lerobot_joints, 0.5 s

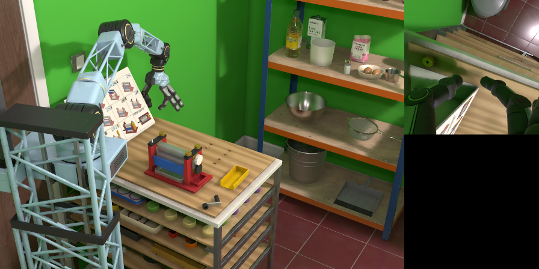R joints -8 70 -13 54 18 65 84, 910 50 81, -14 7 -99, -1 -100 -6, 32, tips 0 -29 176, 30 125 157, 0 27 179, -30 125 157. Torso joints 684. Base. Camera -1364 -823 1347, 83 23 -51, 27 -96 0
{"j1.pos": -7.7, "j2.pos": 70.5, "j3.pos": -13.0, "j4.pos": 53.9, "j5.pos": 18.0, "j6.pos": 65.5, "j7.pos": 83.9, "grip.pos": 21, "thumb_x.pos": 0.0, "thumb_y.pos": -29.0, "thumb_z.pos": 176.1, "index_x.pos": 30.3, "index_y.pos": 124.8, "index_z.pos": 156.7, "middle_x.pos": 0.0, "middle_y.pos": 26.7, "middle_z.pos": 178.5, "ring_x.pos": -30.3, "ring_y.pos": 125.0, "ring_z.pos": 156.5, "t1.pos": 684.0, "forward.pos": 0.0, "left.pos": 0.0, "turn_left.pos": 0.0}

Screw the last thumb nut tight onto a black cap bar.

{"j1.pos": -10.9, "j2.pos": 74.2, "j3.pos": -12.7, "j4.pos": 46.4, "j5.pos": 18.3, "j6.pos": 68.6, "j7.pos": 88.9, "grip.pos": 21, "thumb_x.pos": 0.0, "thumb_y.pos": -28.9, "thumb_z.pos": 176.2, "index_x.pos": 30.3, "index_y.pos": 125.7, "index_z.pos": 156.1, "middle_x.pos": 0.0, "middle_y.pos": 26.6, "middle_z.pos": 178.6, "ring_x.pos": -30.3, "ring_y.pos": 125.5, "ring_z.pos": 155.9, "t1.pos": 684.0, "forward.pos": 0.0, "left.pos": 0.0, "turn_left.pos": 0.0}
